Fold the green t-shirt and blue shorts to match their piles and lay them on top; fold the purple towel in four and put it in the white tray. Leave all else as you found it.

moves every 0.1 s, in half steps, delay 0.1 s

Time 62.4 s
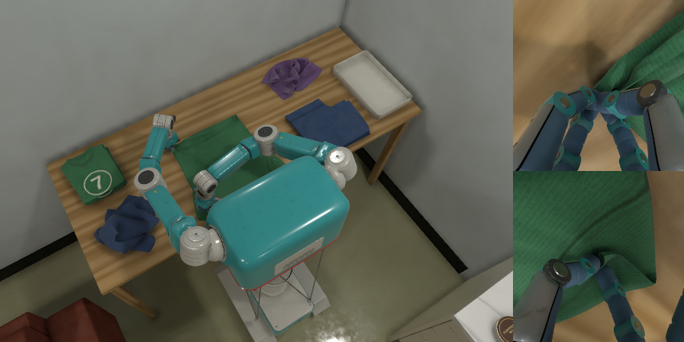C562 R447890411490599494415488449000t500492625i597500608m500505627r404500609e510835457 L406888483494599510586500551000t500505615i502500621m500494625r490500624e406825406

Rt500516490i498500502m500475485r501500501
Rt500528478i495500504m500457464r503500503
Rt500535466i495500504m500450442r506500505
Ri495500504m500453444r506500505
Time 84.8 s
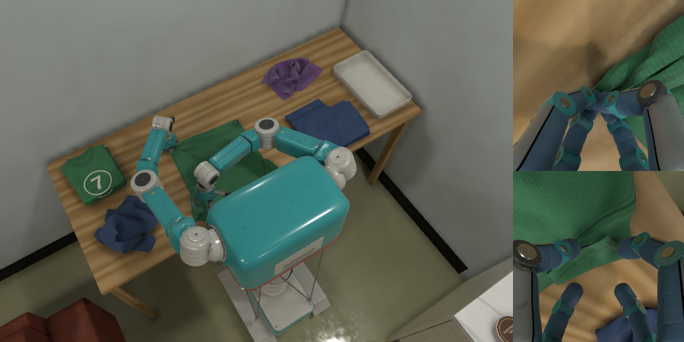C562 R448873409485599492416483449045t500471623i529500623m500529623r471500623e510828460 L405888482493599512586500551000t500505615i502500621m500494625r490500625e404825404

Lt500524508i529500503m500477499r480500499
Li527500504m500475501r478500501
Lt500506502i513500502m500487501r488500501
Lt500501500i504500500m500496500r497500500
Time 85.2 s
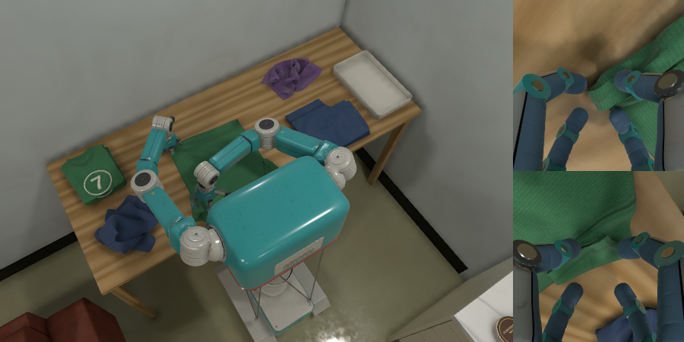C562 R448873410485599492416483449045t500471623i529500623m500529623r471500623e510828460 L405888482493599512586500551040t500528623i525500623m500474623r474500623e404825404

Lt500499500m500501500r501500500
Li499500500
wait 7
R507498504501502498500 L501494498
R513496513e510492515 L501490498
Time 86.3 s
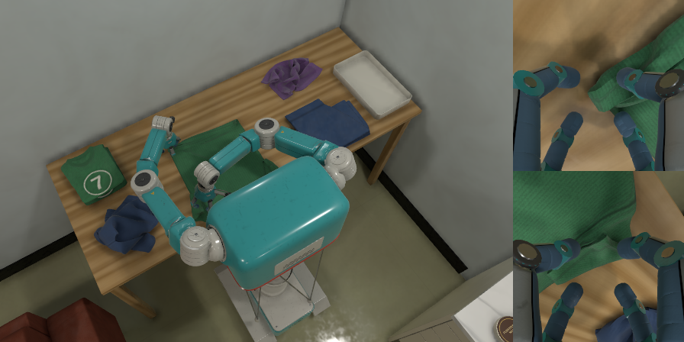C562 R448873410485599491416483449045t500471623i529500623m500529623r471500623e510828460 L405888482493599512586500551044t500529623i529500623m500471623r471500623e404825404

R524496521499504497500 L501484498
R530494527500504496500 L503478499
R535494535502504497500 L502476497
R539492537502504497500 L502476497
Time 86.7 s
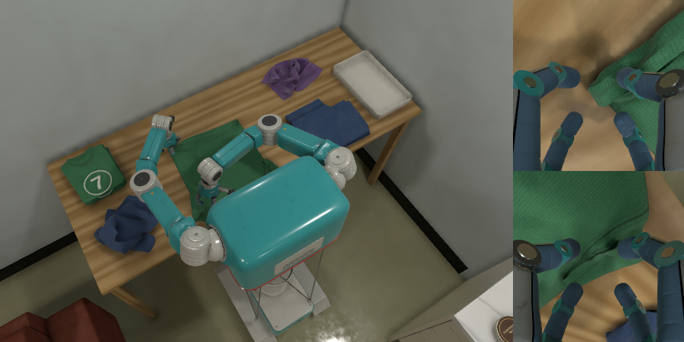C562 R452873414487599492414485451045t500471623i529500623m500529623r471500623e513827464 L405886482493599512586500551044t500529623i529500623m500471623r471500623e403824403

R539494537502504497500 L502476497
R539494537502506497500 L501476498
R540492538503506495500 L501474498
R539492537501504494500 L502474497
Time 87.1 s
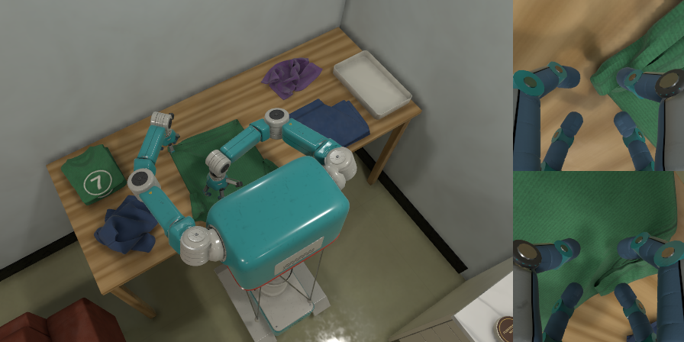C562 R461872422489599494412488454045t500471623i529500623m500529623r471500623e520828472 L405881482493599512586500551044t500529623i529500623m500471623r471500623e402822403

R537494536500504496500 L502476497
R533494531502504497500 L501480498
R525494524 L501482498
R517496515501502498500 L501486498
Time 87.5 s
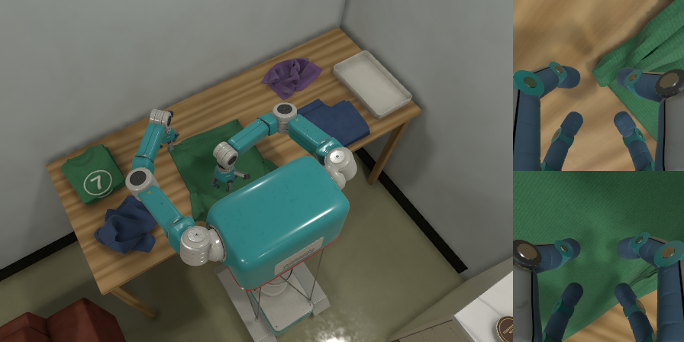C562 R469871430492600495410491457045t500471623i529500623m500529623r471500623e528827477 L405877482493599512586500551044t500529623i529500623m500471623r471500623e401819403

R509498508
hold
R501496498
hold
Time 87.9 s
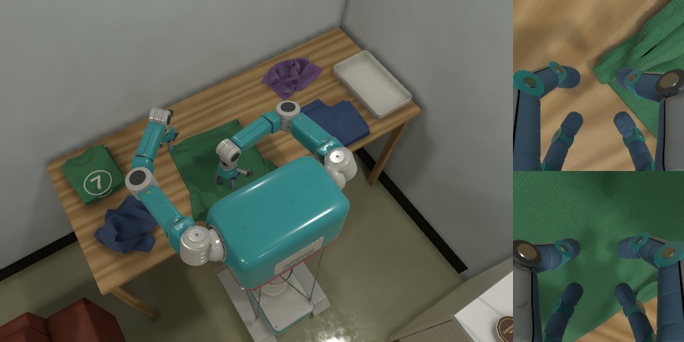C562 R471871433493600496410492458045t500471623i529500623m500529623r471500623e530827479 L405875482493599512586500551044t500529623i529500623m500471623r471500623e401819403

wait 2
R506498506 L504496493498502499500
R510496515501502498500 L507492488
R517496526501504498500 L510490483498504499500
R522496534501504498500 L513488478498506499500
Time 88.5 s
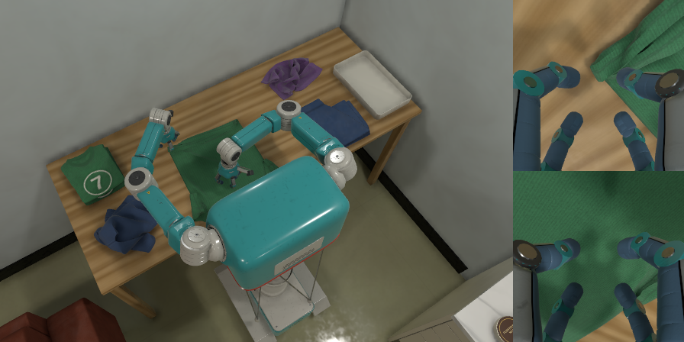C562 R472870434494600496409493458045t500471623i529500623m500529623r471500623e531827480 L406875481493599511586500550044t500529623i529500623m500471623r471500623e400819402

R527496544501506498500 L517486471497506498500
R529494552501506498500 L522486467497508498500
R533494562501508498500 L523486460494508499500
R534494569502508497500 L527484455494510499500
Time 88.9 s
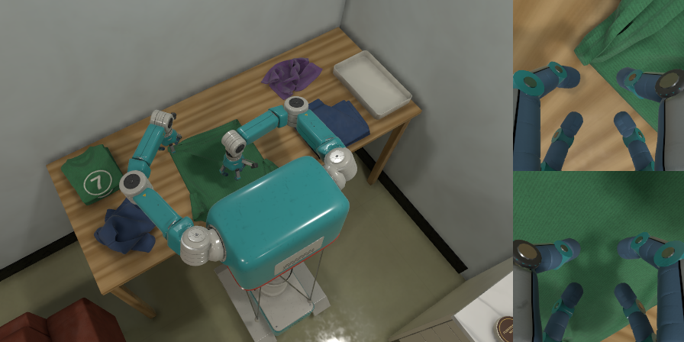C562 R477870444495600497408494462045t500471623i529500623m500529623r471500623e539826484 L409873475495599510589500546044t500529623i529500623m500471623r471500623e396818398

R532496572502508497500 L529484455495510497500
R526496574502508497500 L532486454495512497500
R522496573502510497500 L532490454493512496500
R518496571502510497500 L532492454493512496500
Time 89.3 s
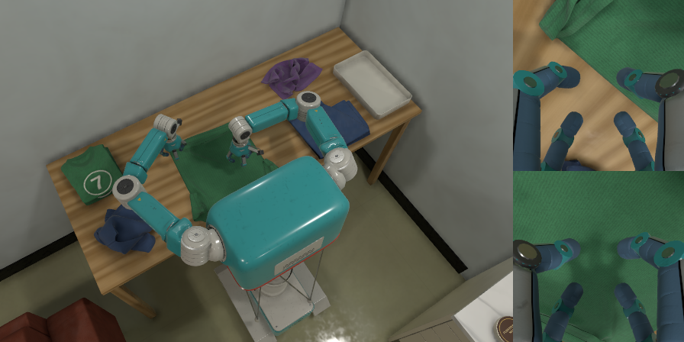C562 R484870459497600498405496468045t500471623i529500623m500529623r471500623e551824489 L415870465497600506592501539044t500529623i529500623m500471623r471500623e392817393

R513496568502508497500 L532492454495510497500e486506480
R507498567502508497500 L533492452494510499500e488508481
R501498566501510498500 L535494453494512499500
R495498562503510499500 L536498454497512498500
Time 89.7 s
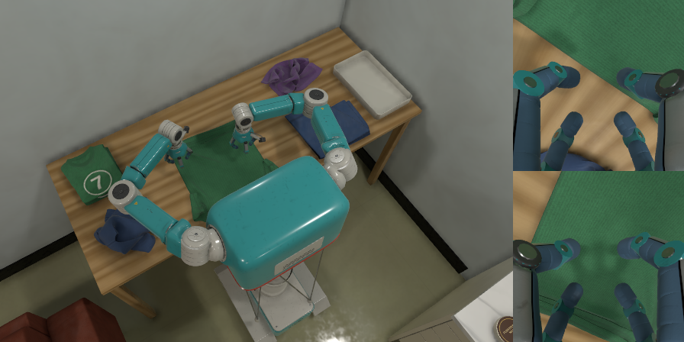C562 R487869475499600499403499474045t500471623i529500623m500529623r471500623e557822491 L422869455499600502595500531044t500529623i529500623m500471623r471500623e389818389

R493498563503510502500 L546500458498512499500
R490500564503510502500 L553500462500514500500
R489504566502510504500 L562502467500514500500
R486506566502512504500 L568506471498512499500
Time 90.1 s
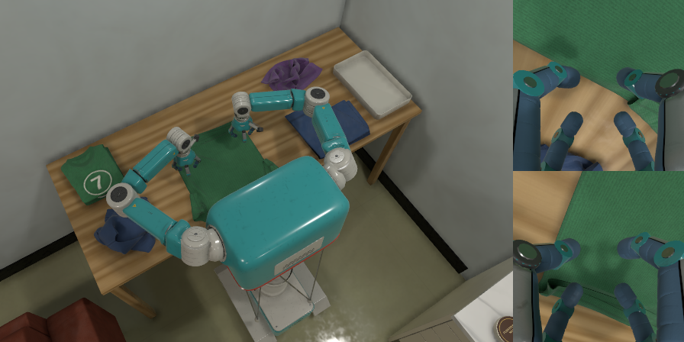C562 R485870489499600501402499482045t500471623i529500623m500529623r471500623e557821491 L432870446500600500598500522044t500529623i529500623m500471623r471500623e388819388

R482508566502512504500 L574508474498512499500
R480508565503510502500 L578508479500514500500
R480508558503508502500 L574508481500512500500
R479506551503508502500 L569508483500510500500
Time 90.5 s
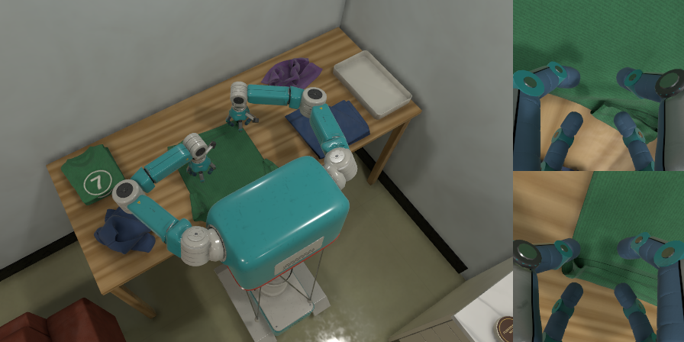C562 R481872504497600502401497490045t500471623i529500623m500529623r471500623e554821490 L447872440500600500599500512044t500529623i529500623m500471623r471500623e392821393

R481506540503508502500 L558506485500508500500
R483504532502506504500 L547504488500508500500
R487502525 L535504493
R491500515502502501500 L525502494500504500500
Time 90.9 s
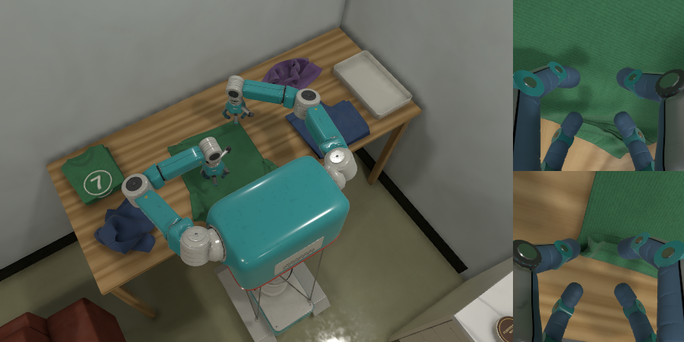C562 R477874513495600504400495495045t500471623i529500623m500529623r471500623e548821489 L459874437500600500600500505044t500529623i529500623m500471623r471500623e398823399

R496498507 L514500497
hold
R501498498
hold
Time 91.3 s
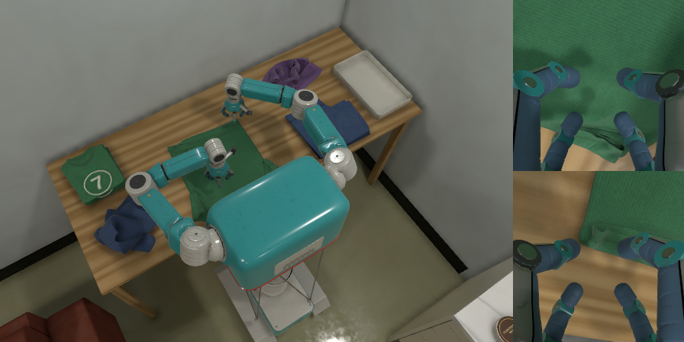C562 R476874516495600505400495496045t500471623i529500623m500529623r471500623e546821488 L463874437500600500600500503044t500529623i529500623m500471623r471500623e400824401

B500500501
B500500507
B500500521
R499496497 B500500537
B500501550
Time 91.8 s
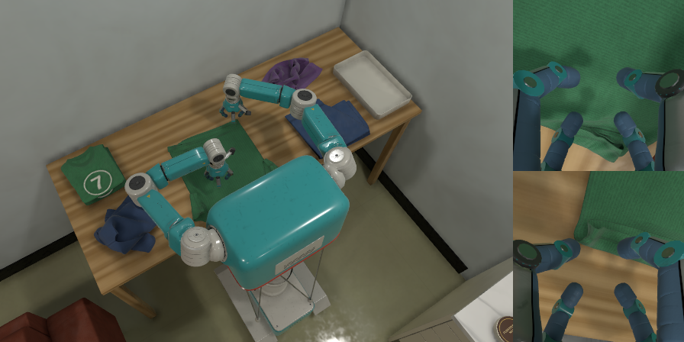C562 R473875515495600505400495494045t500471623i529500623m500529623r471500623e544821489 L461874436500600500600500506044t500529623i529500623m500471623r471500623e399824398

R497496498 L499498497 B500503558
B500505565
R498498499 L498498499 B500507570
B500510570
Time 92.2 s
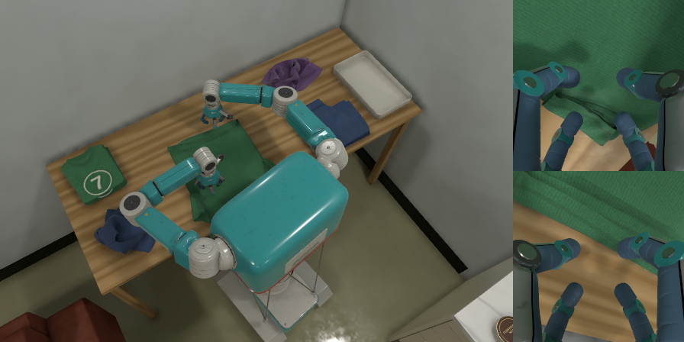C562 R450874506494600504403495477045t500471623i529500623m500529623r471500623e524821493 L453874426500600500597500523044t500529623i529500623m500471623r471500623e398824379

B501513567
B501515563
B501518553
B502520544
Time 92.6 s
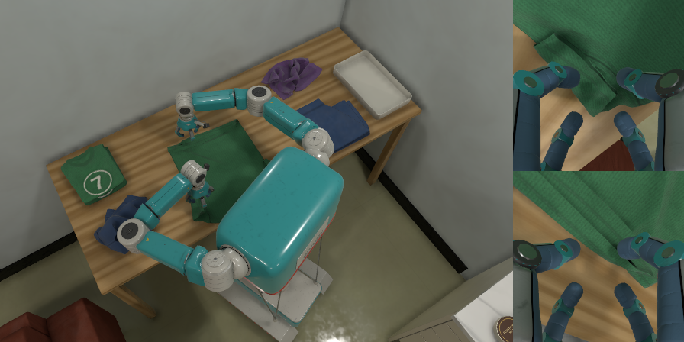C562 R425874491493600502410495457045t500471623i529500623m500529623r471500623e500821493 L444874413500600500591500542044t500529623i529500623m500471623r471500623e400824356

B503522535
B503524518
R502498503
hold
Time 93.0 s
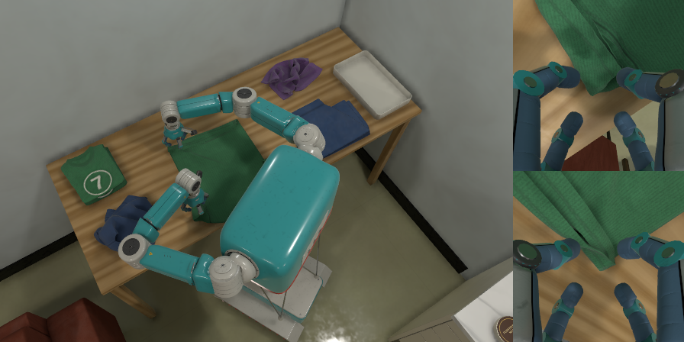C562 R413875482493600502414495449045t500471623i529500623m500529623r471500623e489821491 L440874407500600500586500551044t500529623i529500623m500471623r471500623e403824345

L503496498
hold
hold
hold
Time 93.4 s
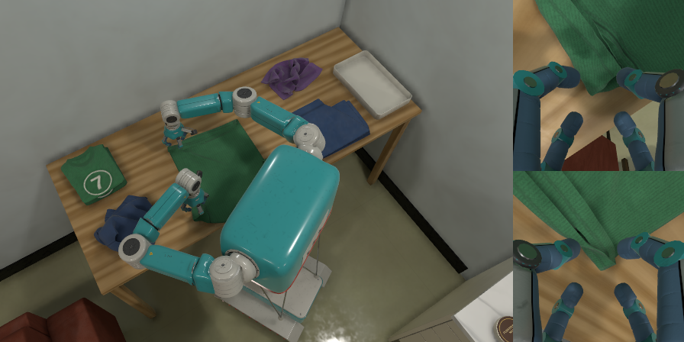C562 R414874482493600502414495449045t500471623i529500623m500529623r471500623e489821492 L441874407500600500586500551044t500529623i529500623m500471623r471500623e403824345

hold
R499500498 L499500498500502500500 B500500500
R495502499 L498504497500506500500
R492504491 L497506490500510500500
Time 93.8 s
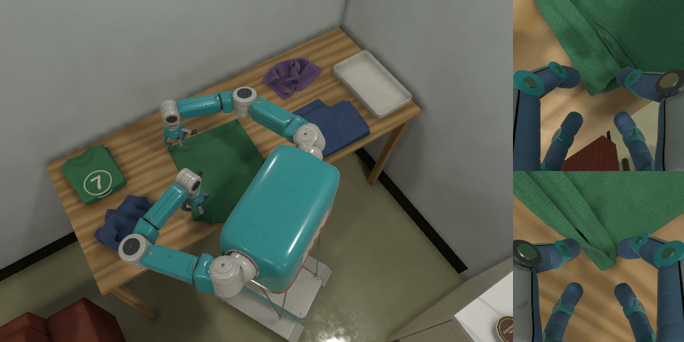C562 R414875483493600502414495449045t500471623i529500623m500529623r471500623e489821492 L441874407500600500586500551044t500529623i529500623m500471623r471500623e403824344

R489508497 L495510491500514500500
R486514496 L491514493500518500500
R485514495 L492516491500520500500
R486514492 L494516490500520500500
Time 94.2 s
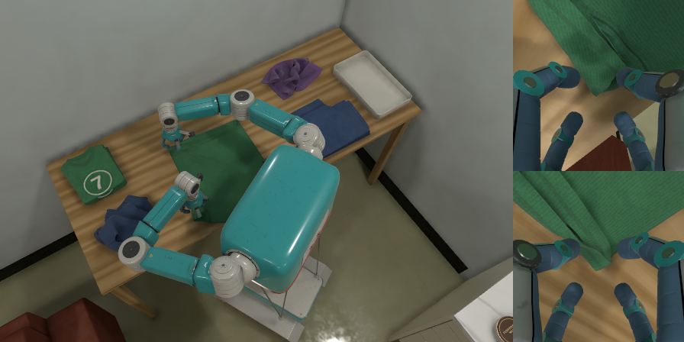C562 R411877481493600502414495448045t500471623i529500623m500529623r471500623e486822488 L439877405500600499591500542044t500529623i529500623m500471623r471500623e403825342

R486516492 L492518491500520500500
R488518495 L493518492500520500500
R492518495 L496518493500520500500
R495518496 L499518494501518502500
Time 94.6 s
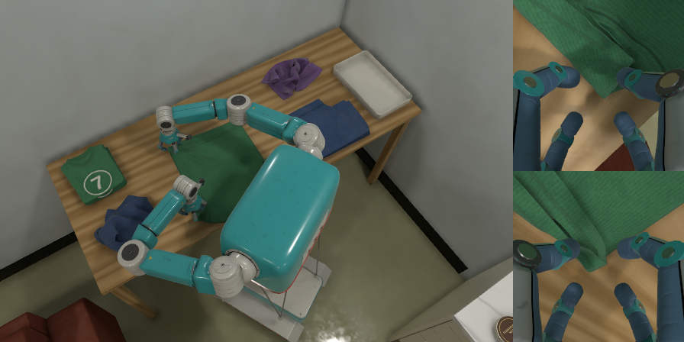C562 R408881480493600502414495449045t500471623i529500623m500529623r471500623e483824484 L437881403500600499596500527044t500529623i529500623m500471623r471500623e402826340

R498520497 L500520496501514502500
R499522498 L499520498500510500500
R501522497 L500518500500506500500
R501518497 L502516499500504500500
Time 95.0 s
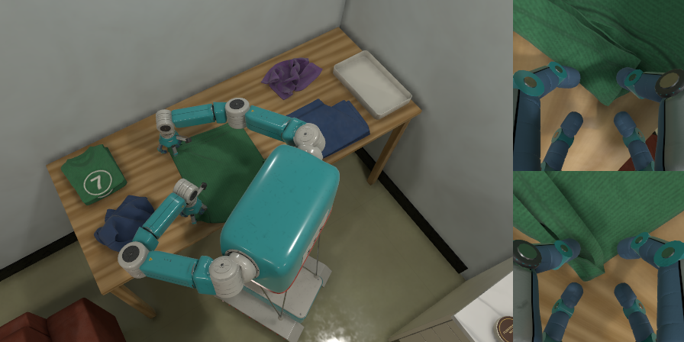C562 R407886480493600502414495449045t500471623i529500623m500529623r471500623e482826482 L437886403500600500599500517044t500529623i529500623m500471623r471500623e402828339

R502514499 L502514499500504500500
R500510500 L502510499
R500508500 L500506500
hold
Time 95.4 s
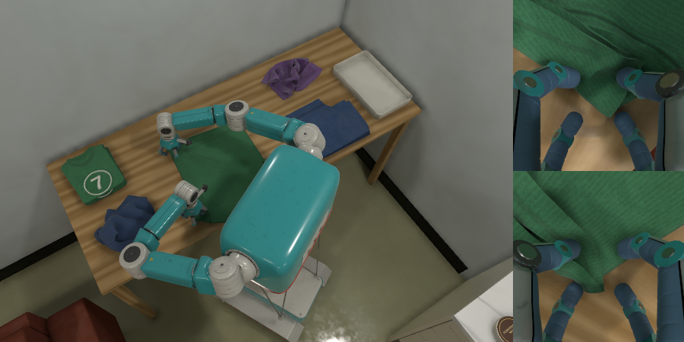C562 R407890480493600502414495449044t500471623i529500623m500529623r471500623e482828480 L437890403500600500599500514044t500529623i529500623m500471623r471500623e402830339

hold
hold
Rt500503500i497500500m500497500r503500500 L502502499t500496500i496500500m500503500r503500500
R502502499t500504500i496500500m500496500r504500500 Lt500495500m500504500r504500500
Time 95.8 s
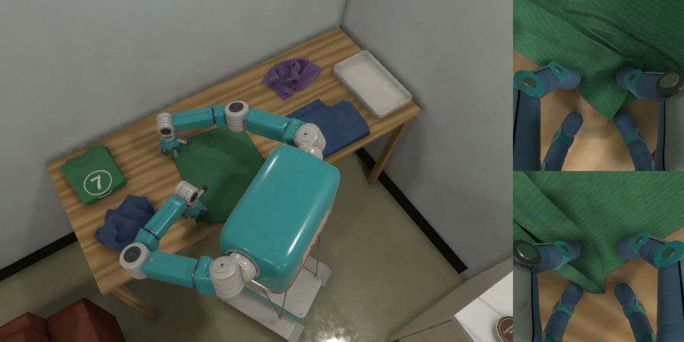C562 R407890480493600502414495449044t500472623i529500623m500529623r471500623e482828480 L437890403500600500599500514044t500529623i528500623m500471623r471500623e402830339

R503502498t500504500r504500500 L502502499t500495500i496500500r504500500
R504502500t500504500i496500500m500496500r504500500 L501502502t500495500i496500500m500504500r504500500
R506502499t500504500i496500500m500496500r504500500 Lt500495500i496500500m500504500r504500500
R506502499r504500500 L503502501t500495500i496500500r504500500
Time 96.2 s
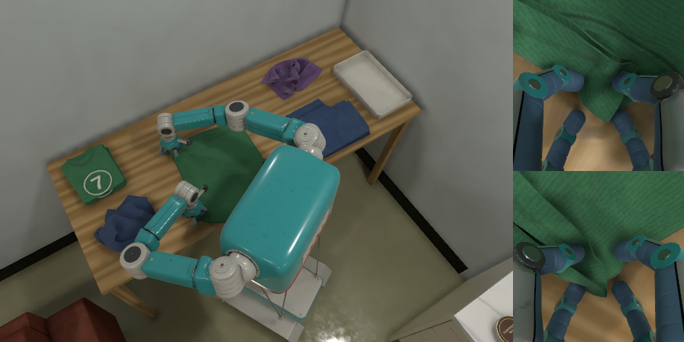C562 R407890480493600502414495449036t500476623i526500623m500525623r475500623e482828481 L437890403500600500599500514035t500523623i524500623m500475623r475500623e403830339

R506502499t500503500i496500500m500496500r504500500 L504502502t500495500i496500500m500504500r504500500
R506500499t500503501i496500501m500496501r504500501 L504502502t500495500m500504500r504500500
R506500499t500503501m500496500r505500500 L504502502t500496500i497500500r504500500
R506502499t500503501i496500500m500495500r505500500 L504502502t500496500i497500500m500504500r504500500
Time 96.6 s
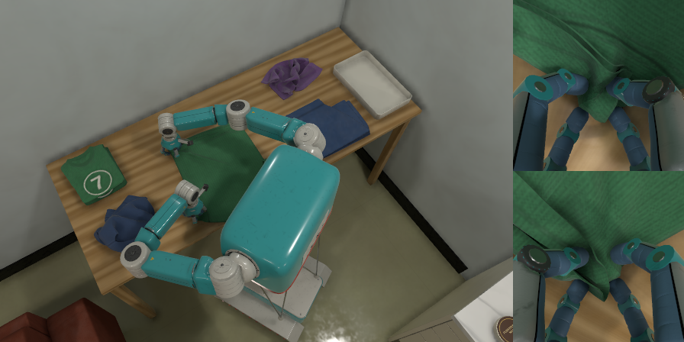C562 R408890480493600502414495449027t500481622i522500623m500521623r479500623e483828482 L438890404500600500599500514025t500517623i520500622m500479623r480500623e403830340

R506502499t500504501i494500500m500495500r506500500 L504502502t500496500i497500501m500504500r505500500
R507502500t500504500m500495500r506500500 L504502502t500496500i497500501m500504500r505500500
R507502500t500505500i495500500m500495500r506500500 L504502502t500496500i496500500m500504500r505500500
R508502498t500505500i494500500m500495500r507500499 L504504502t500496500i496500500m500505500r505500500
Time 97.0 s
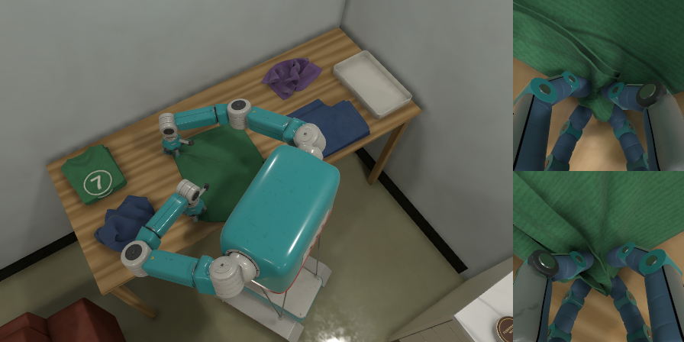C562 R409890480493600502414495449017t500486623i517500624m500516623r485500624e484829483 L438890405500600500599500514016t500512623i517500623m500483623r484500623e403831341

R508502498t500504500i494500499m500494499r507500499 L504504502t500496500i496500500m500505500r505500500
R507502500t500505500i494500499m500494499r507500499 Lt500496501i496500501m500506500r506500500
Rt500505500i494500499m500493499r507500499 L503504501t500501500i496500500m500507499r506500499
Rt500506499i494500499m500493499r508500498 Li495500500m500508499r507500499
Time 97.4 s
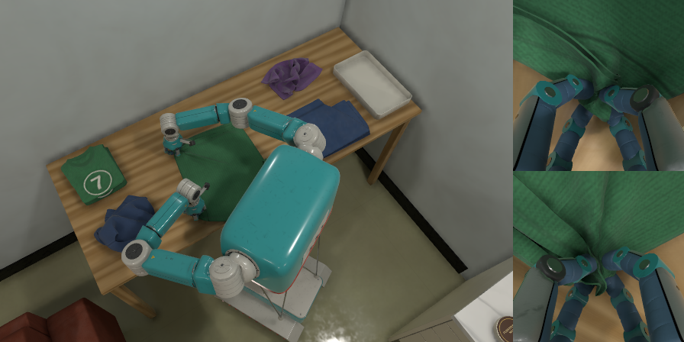C562 R410890479493600502414495449010t500490623i513500624m500513624r489500625e485829485 L439890405500600500599500514010t500509624i514500623m500485624r488500624e403831342

Rt500501499i493500499m500492499r503500498 Li498500499m500509498r508500498
Ri492500499m500497498 Lm500507498r508500499
Rt500511495i486500493m500485492r516500492 Lt500494497i489500495m500514493r512500493
Rt500524485i469500476m500468475r534500475 Lt500480488i471500481m500532477r529500477
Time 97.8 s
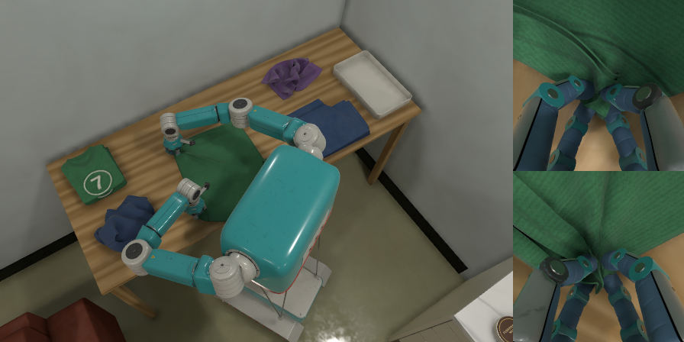C562 R410890479493600502414495449009t500490624i512500625m500512626r489500625e485829485 L439890405499600500599500514010t500511623i513500624m500487626r491500625e403830342

Rt500533472i459500456m500457456r544500455 Lt500471476i460500462m500543457r540500457
Rt500534469i457500451m500457452r545500449 Lt500469472i459500456m500544450r542500451
Lt500470473m500543452
Ri458500452r544500450 Li460500458r541500453
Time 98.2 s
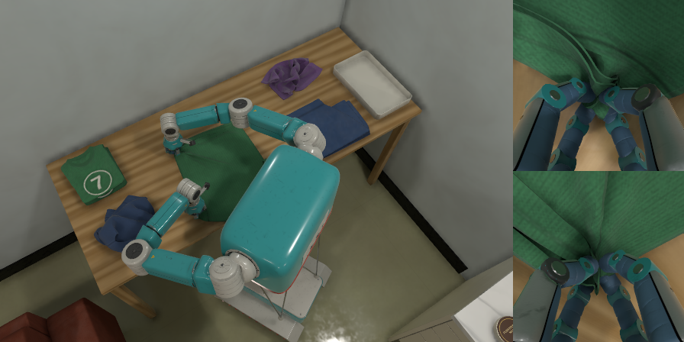C562 R410890479493600502414495449003t500492623i510500624m500509624r491500624e485829485 L439890406500600500599500514005t500508622i510500622m500490624r493500623e403831342

hold
hold
hold
hold
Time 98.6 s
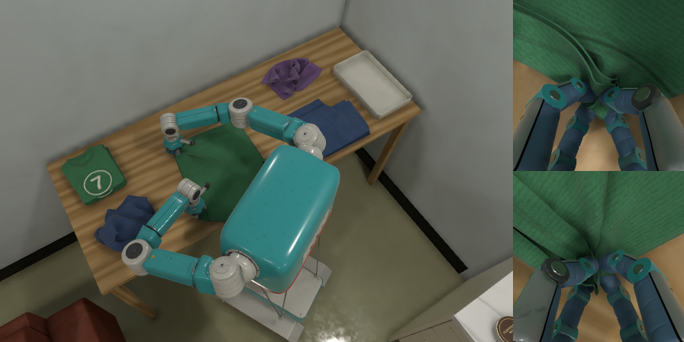C562 R410890479493600502414495449003t500492623i510500624m500509624r491500624e485829485 L439890405500600500599500514005t500508622i510500622m500490624r493500623e403831342

hold
hold
hold
hold
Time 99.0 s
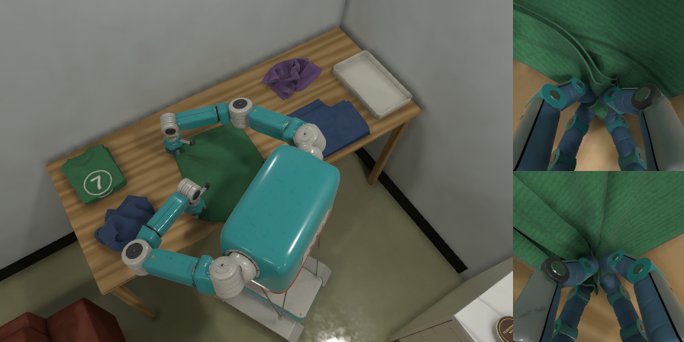C562 R410890479493600502414495449003t500492623i510500624m500509624r491500624e485829485 L439890406500600500599500514005t500508622i510500622m500490624r493500623e403831342

hold
hold
hold
hold
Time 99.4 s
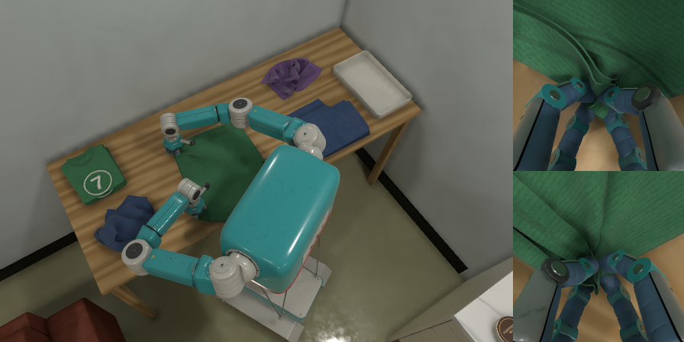C562 R410890479493600502414495449003t500492623i510500624m500509624r491500624e485829485 L439890406500600500599500514005t500508622i510500622m500490624r493500623e403831342

hold
hold
R503500501 L502498499
R503498501 L503494498
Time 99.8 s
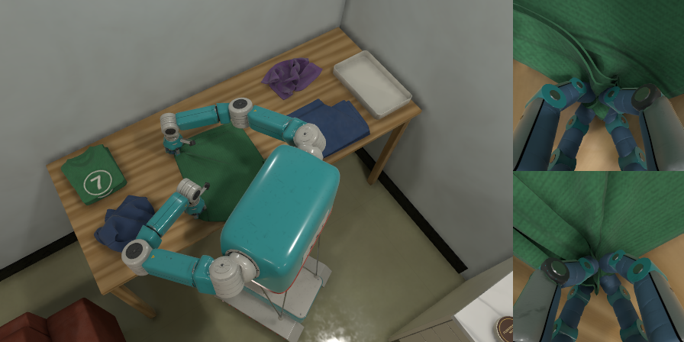C562 R410890479493600502414495449003t500492623i510500624m500509624r491500624e485829485 L439890406500600500599500514005t500508622i510500622m500490624r493500623e403831342

R503494501 L504488500
R503488501 L505480501
R504482500 L508474502
R505478501502500499500 L511470503500502500500
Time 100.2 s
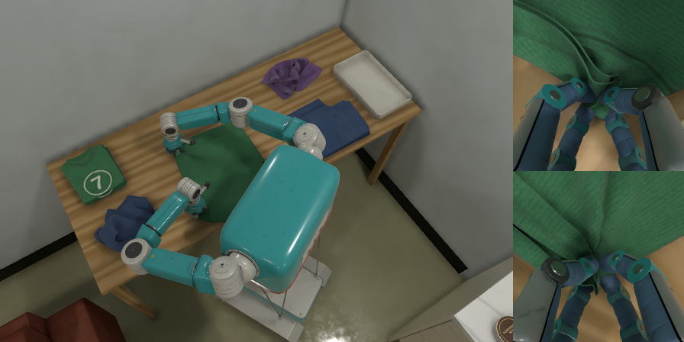C562 R411889480493600502414495449003t500492623i510500624m500509624r491500624e486829485 L439888406500600500599500514005t500508622i510500622m500490624r493500623e403830342

R506478503 L512468505
R506480503 L514468508
R508482502501500497500 L516472507
R509482504 L516476507
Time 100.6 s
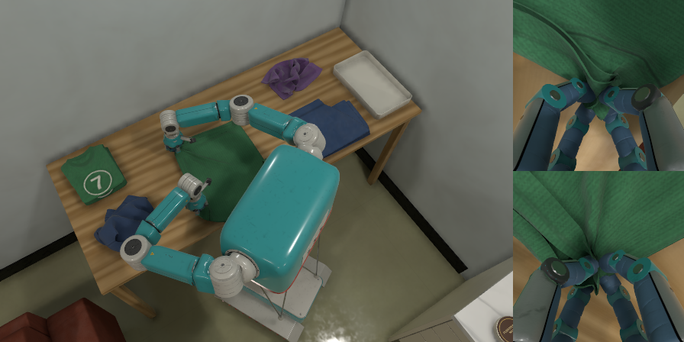C562 R412885480494600502414496449003t500492623i510500624m500509624r491500624e486827487 L441882407500600500599500513005t500508622i510500622m500490624r493500623e403826345

R509482504 L516478507502500499500
R512484505502502499500 L518478508502500496500
R515486505 L521480508502500496500
R516488507502500499500 L522480510502500496500
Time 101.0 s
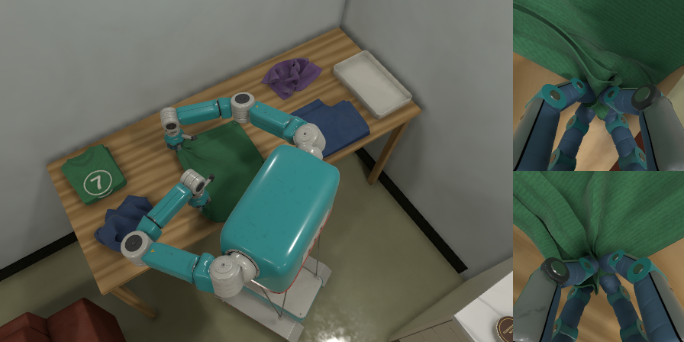C562 R414882481495600503414498449003t500492623i510500624m500509624r491500624e487826489 L445878409501600501599499513005t500508622i510500622m500490624r493500623e404825347

R517488509 L524482514502500496500
R518488508 L526484513502500496500
R519490509501500497500 L528486511502500496500
R519490509e514492515 L526486513502500496500
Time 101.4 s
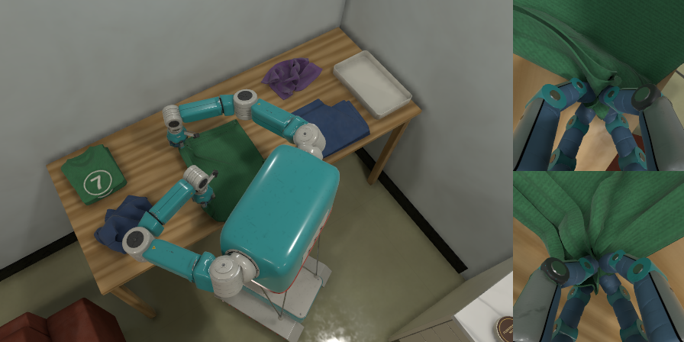C562 R417880483496600504414498449003t500492623i510500624m500509624r491500624e490825492 L450874411504600502599496513005t500508622i510500622m500490624r493500623e405824351

R517492509e514492515 L523488512502500496500
R516492507 L521492508
R512496505 L516494507501500497500
R509496504 L510496506
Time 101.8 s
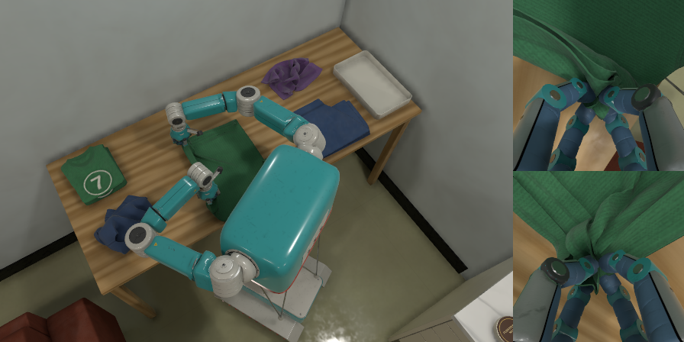C562 R421879485497600504414499449003t500492623i510500624m500509624r491500624e493824495 L455872414506600504599493513005t500508622i510500622m500490624r493500623e407824354

hold
hold
hold
hold
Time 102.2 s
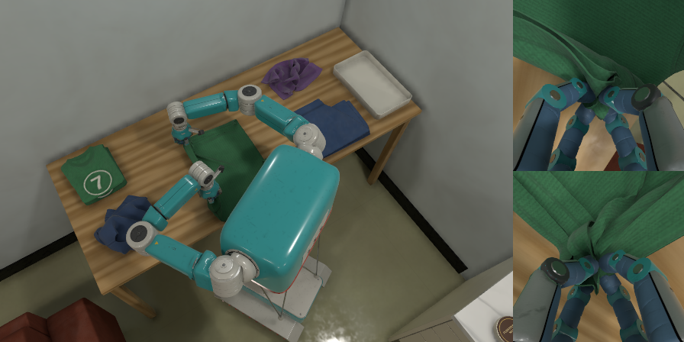C562 R422879485497600504414499449003t500492623i510500624m500509624r491500624e494824496 L456872415507600504599492513005t500508622i510500622m500490624r493500623e407824355

R503496501 L504498500
R506496503498500504500 L511498503499500503500
R510498506495500508500 L515498505499500505500
R513498506494500510500 L518498508497500506500
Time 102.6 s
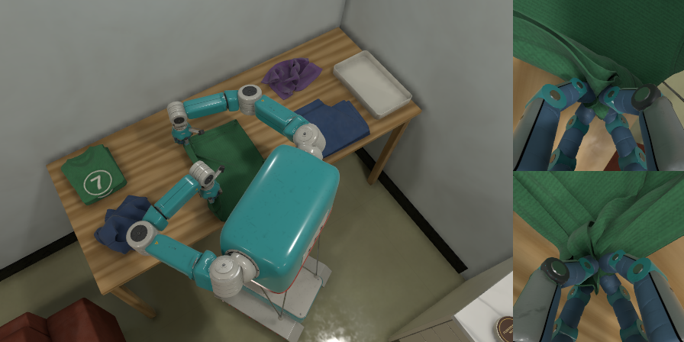C562 R422879485496600503414498449003t500492623i510500624m500509624r491500624e495824497 L457872415506600504599493513005t500508622i510500622m500490624r493500623e408824356

R514498508491500512500 L524500509497500506500
R518498510490500515500 L526502513495500508500
R521498511490500515500 L529504513495500508500
R521498511489500516500 L529504513495500508500
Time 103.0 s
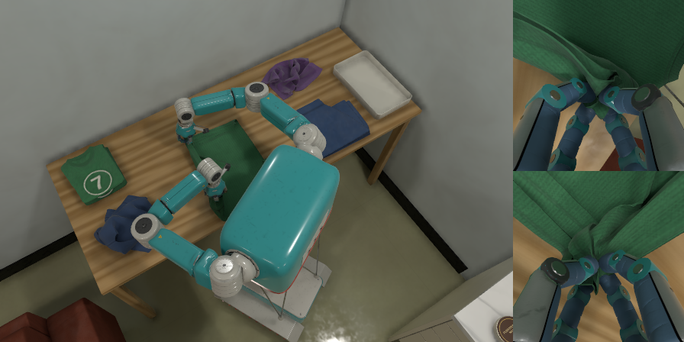C562 R425879487487599498415488449003t500492623i510500624m500509624r491500624e502826502 L461873417501600501599499513005t500508622i510500622m500490624r493500623e411823363

R519500509490500518500 L528506511496500509500
R519500509490500518500 L528508511494500510500
R519500509487498517500 L526508513493500509500
R517502509489498516500 L525508511495500508500
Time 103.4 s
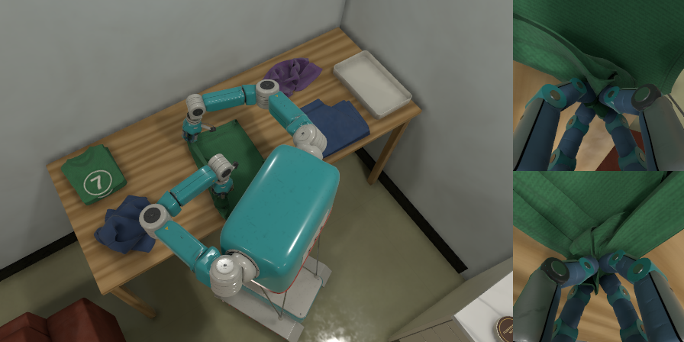C562 R429879489475596490417473451003t500492623i510500624m500509624r491500624e513829508 L466875420495600497599506513005t500508622i510500622m500490624r493500623e417822371

R516504507490500515500 L522512510497500506500
R517506509490500515500 L521514508497500506500
R517508509490500515500 L521516508497500506500
R516510507490500515500 L521518508497500506500
